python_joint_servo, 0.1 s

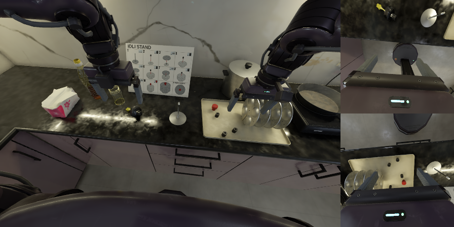R joints -33 138 43 111 -73 35 148, 451 -242 1102, 0 0 -100, 0 100 0, 110. L joints -23 141 49 119 -75 46 157, 398 196 1163, 0 0 -100, 0 -100 0, 110. Torso joints 744. Base. Head 6 52. Camera 130 8 1448, 61 7 -79, 11 -99 0
right.servo_j([-0.582, 2.413, 0.756, 1.939, -1.270, 0.611, 2.578])
right.gripper.move(0.110)
left.servo_j([-0.402, 2.456, 0.863, 2.072, -1.314, 0.795, 2.741])
left.gripper.move(0.110)
torso.move(0.744)
base.move(0.000, 0.000, 0.000)
head.move(0.107, 0.903)

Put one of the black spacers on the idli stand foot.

right.servo_j([-0.590, 2.391, 0.752, 1.971, -1.247, 0.570, 2.593])
left.servo_j([-0.396, 2.411, 0.864, 2.103, -1.277, 0.747, 2.719])
